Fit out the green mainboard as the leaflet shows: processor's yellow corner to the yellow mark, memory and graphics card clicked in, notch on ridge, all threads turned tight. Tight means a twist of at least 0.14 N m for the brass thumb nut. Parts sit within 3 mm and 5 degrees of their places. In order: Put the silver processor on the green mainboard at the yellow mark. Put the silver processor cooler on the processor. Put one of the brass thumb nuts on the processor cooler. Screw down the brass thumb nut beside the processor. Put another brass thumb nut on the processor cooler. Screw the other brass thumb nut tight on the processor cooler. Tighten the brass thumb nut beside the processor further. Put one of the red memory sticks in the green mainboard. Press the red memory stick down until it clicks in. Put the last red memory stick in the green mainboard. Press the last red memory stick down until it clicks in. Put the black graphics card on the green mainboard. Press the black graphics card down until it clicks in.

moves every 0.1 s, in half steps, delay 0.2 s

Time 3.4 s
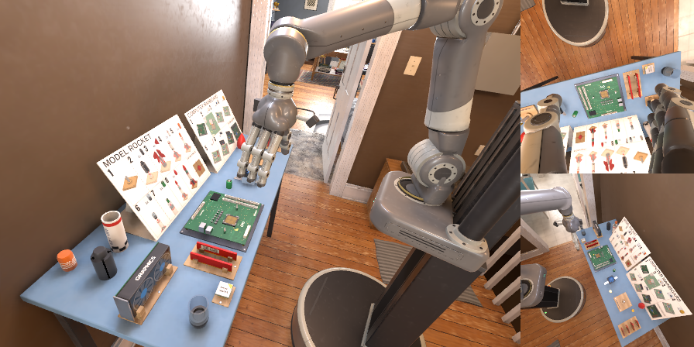C534 R514585396500600500447500415152t500408676i530590678m500590678r470590678e609490413

hold
B505500505
B516500519
B531501537
R496502500 B544502551
B551503559
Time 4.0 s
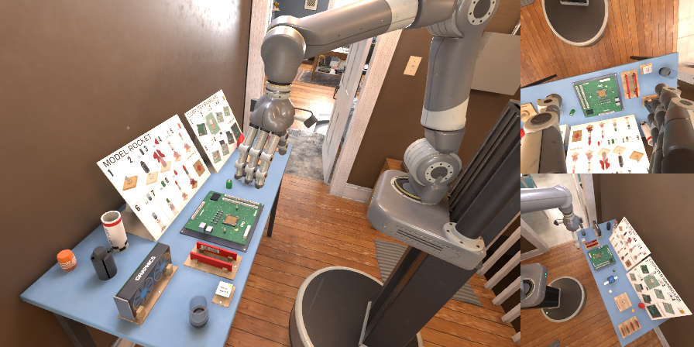C534 R511584393500600500450500413152t500408676i530590678m500590678r470590678e606490413

B553503562
R501500498 B549503557
B541502547
B528501531
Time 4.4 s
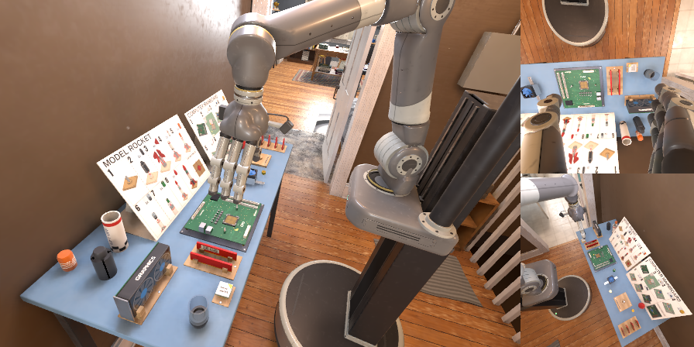C534 R497585380500600500465500407152t500408676i530590678m500590678r470590678e586490415

R502498502 B513500513
R504498504
hold
hold
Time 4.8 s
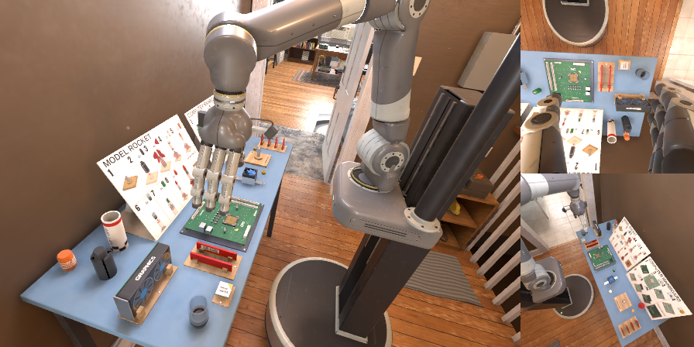C534 R488585370500600500474500403152t500408676i530590678m500590678r470590678e573490414

hold
Ri500502499r500502499
Ri500510495r500510495
Ri500520490r500520490
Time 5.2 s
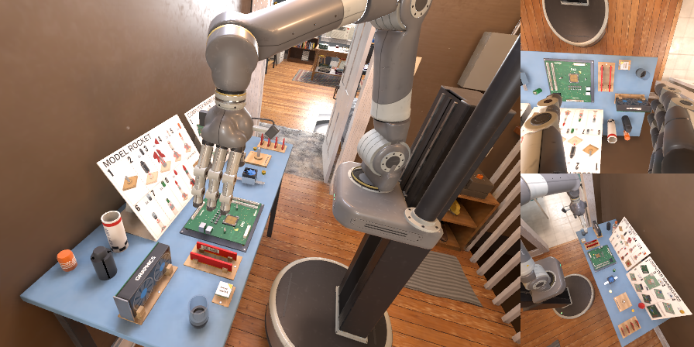C534 R489585371500600500474500403152t500408676i530590678m500590678r470590678e573490414

Ri500523487r500523487
Ri500525484r500525484
Ri500516489r500516489
Ri500511491r500511491
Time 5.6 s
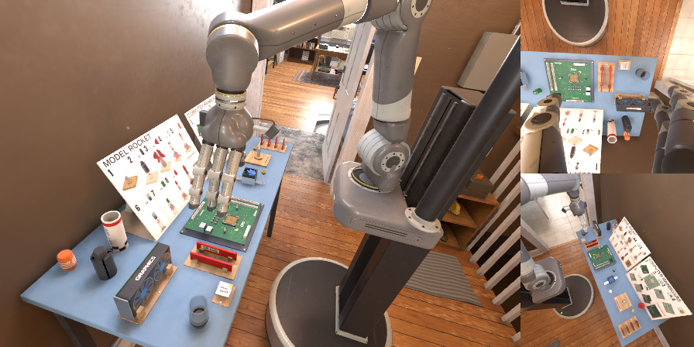C534 R489585371500600500474500403152t500407676i530611668m500590678r470611668e573490414

hold
hold
R501484494500502500500t500508500m500493500
R502470484500506500500t500512500i500503497m500488500r500503497
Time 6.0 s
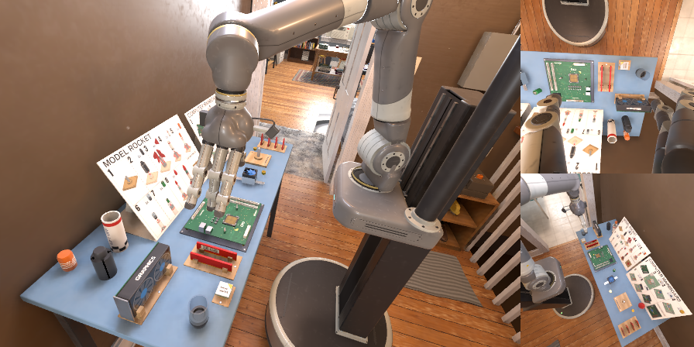C534 R489585371500600500474500403152t500407676i530622660m500590678r470622660e574490414

R507470453500520500500t500511500m500489500
R509482422500536500500t500509499m500490499
R510508410500550500500t500508499m500490499
R511538416498560500500t500507500m500489500
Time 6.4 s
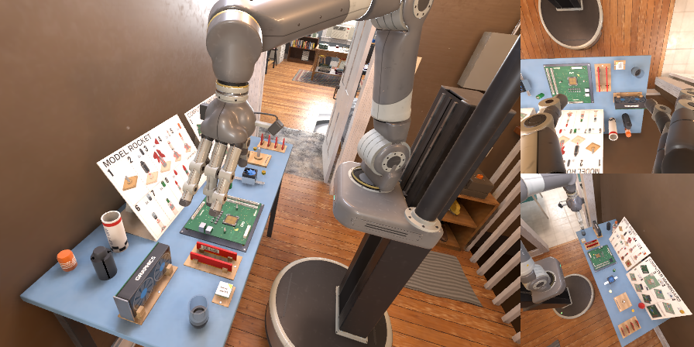C534 R490579363500600500463500407136t500419676i530621660m500578679r470621660e574490413

R506572449496562502500t500507500m500488500
R502598480496562502500t500507500m500487500
R502608498498564502500t500507500m500488500
R500610502498564502500t500508500m500488500
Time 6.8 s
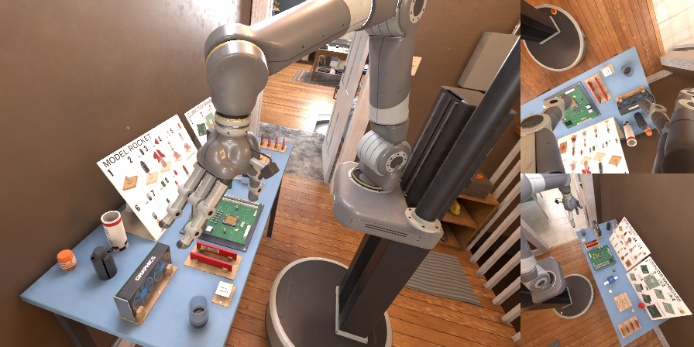C534 R491591348499600499426499433115t500427676i530621660m500565678r470621660e568493407

R500610502498564504500t500508499m500488500
R500610502498564504500t500509500m500488496
R500610502498564504500t500509500m500488491
R500610502498562504500t500510500m500487484
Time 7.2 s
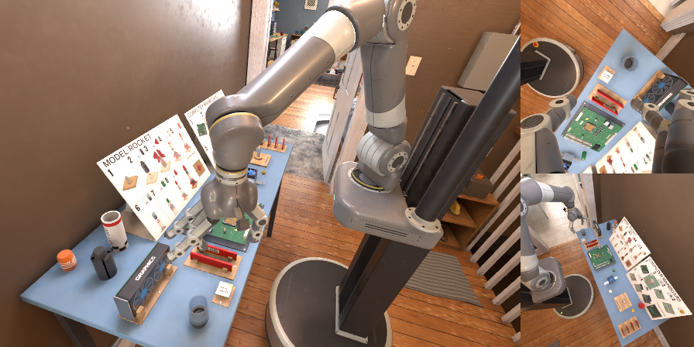C534 R491615348498600500403498477092t500435676i530621661m500550678r470621660e561496403

R502606502498548502500t500510500m500488486
R502596502498534502500t500510500m500490491
R500574504498518502500t500511494m500497496
R500548504t500512489m500497499
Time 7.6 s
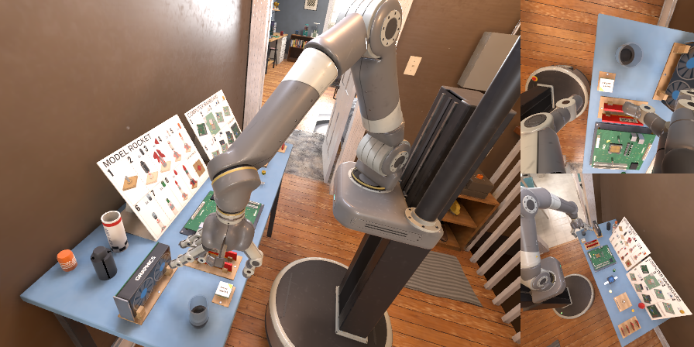C534 R492636348497600501401497515068t500444676i530621661m500535664r470621660e553503395

R498522504t500512485
Rt500513486
Rt500509495m500497499
Rt500504502i500501499m500489496r500501499
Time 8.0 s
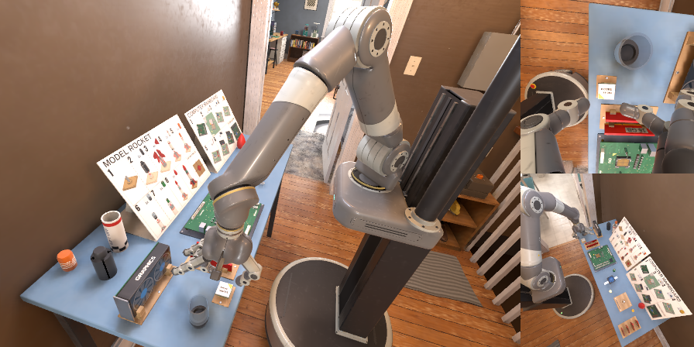C534 R491647348497600501403496523046t500461665i530621661m500530660r470621660e548508391

Rt500496502i500504496m500501500r500504496
Rt500499497m500503501r500504496
Rt500500496
Rt500502497
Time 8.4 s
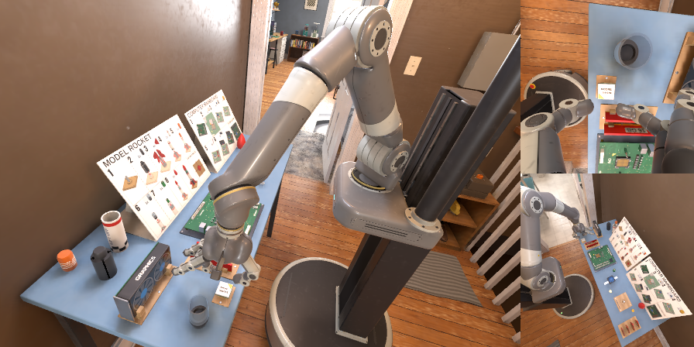C534 R491647348496600501403496523037t500465662i530620661m500525659r470620661e548508391

R500502500t500502499
R500510500t500504499m500497499
R500522502t500502500m500500501
R500536502500500496500m500501500
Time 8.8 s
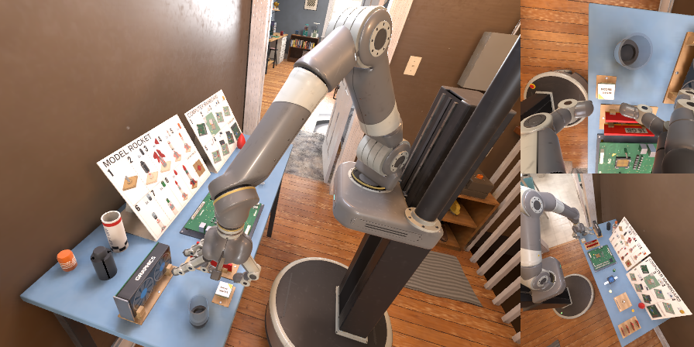C534 R491647348496600501403496523040t500466658i530620661m500529660r470620661e548508391

R500546500499500494500
R498548500500500496500m500501500
R498544500
R500532502
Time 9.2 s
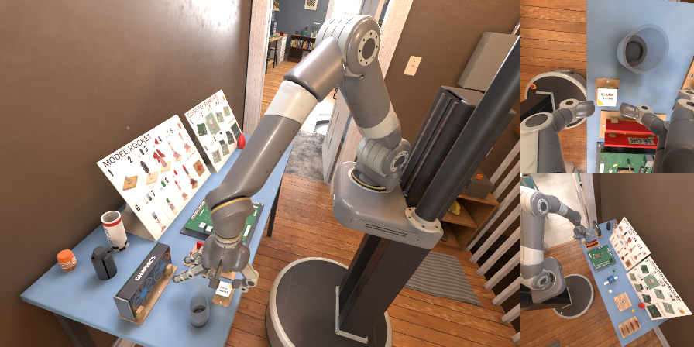C534 R491655349499600501403499523038t500468658i530620661m500530660r470620661e543512389

R500520500498500500500
R502510500
hold
R500498500500500500500
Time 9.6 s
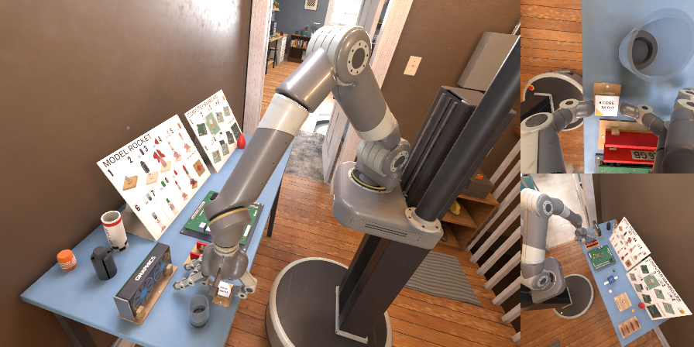C534 R491663349500600500403500523039t500468658i530620661m500530660r470620661e540516388

hold
hold
Rt500505500m500496500
Rm500495500
Rt500505500m500495500
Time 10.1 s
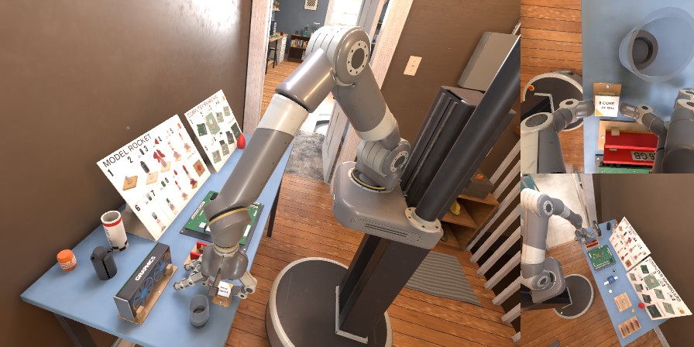C534 R491663349500600500403500523038t500468658i530620661m500530660r470620661e539516388

Rt500500499m500498499
Rt500501498i500502498m500496497r500503498
Ri500499500m500495497r500499500
Rt500503499i500498502m500495498r500498502
Ri500499501r500495504
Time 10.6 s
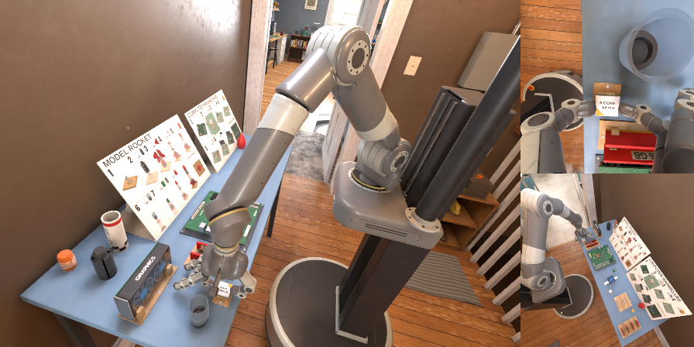C534 R491662349500600500403500523034t500471658i530620661m500528660r470620661e539516388

Ri500500499r500492506
Rt500504499i500499501m500495499r500493505
Ri500497502m500494499r500493505
R500500500t500505498i500492505m500493498r500492505
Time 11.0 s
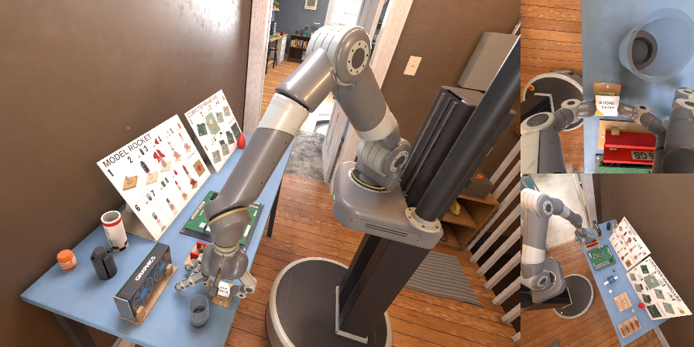C534 R491662349500600500403500523032t500471658i530616665m500526659r470616664e539516388

R500490500i500494504r500492505
R500474500500504500500i500498501r500493504
R500444504500516500500i500503498r500493504
R503424508500530500500
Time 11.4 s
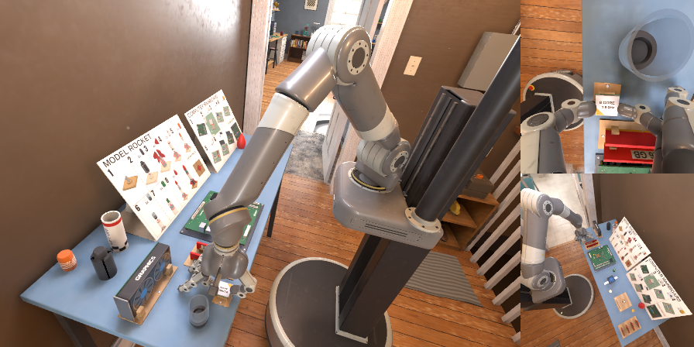C534 R491662349500600500403500523032t500471658i530608670m500526659r470608670e540516388

R503418512500546500500i500504498m500492498r500495503
R504424520500560498500
R505432530502566498500
R506440538502568500500
